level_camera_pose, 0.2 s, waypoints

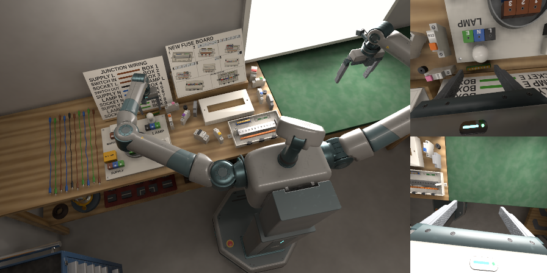R 646 1057 857, 0 100 0, 98 0 19, 128. L -352 1356 893, 0 100 0, -95 0 -30, 92. Base. Camera 1408, -3 88 47, 100 3 0
R661764464500600500598500519128 L412839473500600500405500470092 B500500500

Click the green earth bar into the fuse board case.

L412845473500600500405500469092
